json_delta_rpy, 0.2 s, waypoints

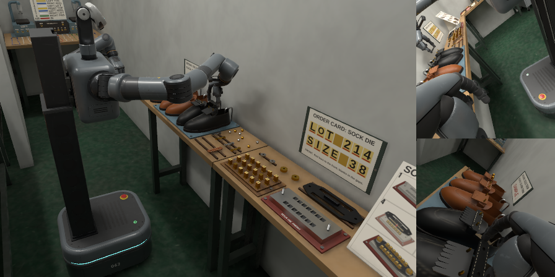R 585 -161 906, 1 2 -100, 10 99 2, 46, tips 17 4 124, 27 88 125, 6 45 63, -14 43 56. L 250 441 876, 2 0 -100, -21 98 0, 45, tips 17 -4 124, 27 -88 125, 6 -44 75, -13 -40 66. Base. Camera -140 -1425 1485, 42 77 -48, 88 -47 3

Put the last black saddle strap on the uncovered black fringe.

{"right": {"position": {"x": -8.2, "y": 1.6, "z": -4.7}, "rotation": {"roll": 0.0, "pitch": -1.7, "yaw": 0.7}, "grip": 0.32, "thumb": {"thumb_x": 2.4, "thumb_y": 17.0, "thumb_z": -0.1}, "index": {"index_x": -0.9, "index_y": -15.5, "index_z": -0.5}, "middle": {"middle_x": 0.0, "middle_y": 0.1, "middle_z": 0.0}, "ring": {"ring_x": 0.1, "ring_y": 0.0, "ring_z": -0.1}}, "left": {"position": {"x": 0.0, "y": -0.2, "z": 0.1}, "thumb": {"thumb_x": 0.2, "thumb_y": -0.1, "thumb_z": 0.0}, "index": {"index_x": -0.2, "index_y": 0.2, "index_z": 0.0}, "middle": {"middle_x": 0.0, "middle_y": -0.3, "middle_z": -0.2}, "ring": {"ring_x": 0.0, "ring_y": 0.1, "ring_z": 0.2}}}
